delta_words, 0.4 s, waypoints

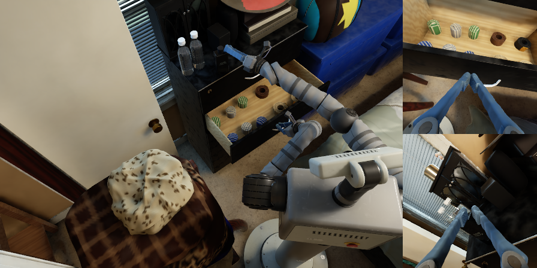R 21 956 1006, -73 2 68, 51 67 54, 11. L 273 1358 822, -39 73 56, 83 0 56, 0. Camera 2172, -9 86 51, 99 11 0

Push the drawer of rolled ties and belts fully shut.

R down 6 away 1 tipright 1 close 1 L left 26 away 38 tipaway 2 ccw 1 tipleft 2
